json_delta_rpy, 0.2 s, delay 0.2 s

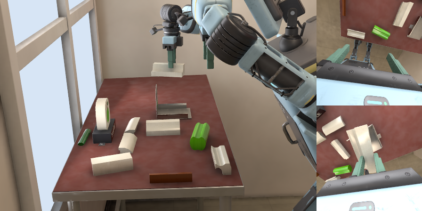R 479 -423 1101, 2 3 -100, -26 -96 -4, 28. L 364 -38 1210, 0 0 -100, 0 -100 0, 110. Base. Camera 489 1311 1556, 3 -94 -34, -100 -1 -5

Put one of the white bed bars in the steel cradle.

{"right": {"position": {"x": -5.7, "y": -6.2, "z": -50.8}, "rotation": {"roll": 0.0, "pitch": -0.1, "yaw": 3.1}, "grip": 0.00}}
